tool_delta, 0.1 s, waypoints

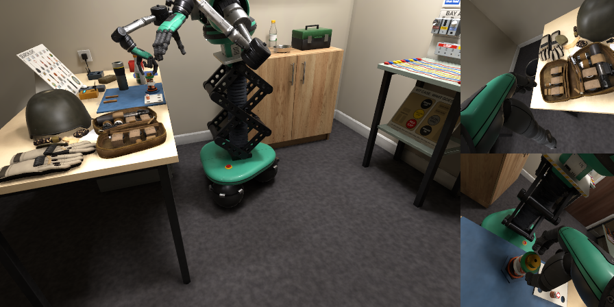R -464 336 1480, -1 100 0, 98 1 21, 42, tips 15 18 124, 24 76 125, 6 76 125, -10 41 64, -22 39 59. L -229 175 1038, 0 100 -1, 69 1 73, 96, tips 15 12 123, 21 -106 124, 4 -106 125, -12 -107 122, -28 -104 102. Base. Camera 1207, -3 51 86, 100 5 0

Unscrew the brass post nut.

R502503498499500605501t500500500i500500500m500500500r500499502l501500500 L500500500500500501500 B500500500
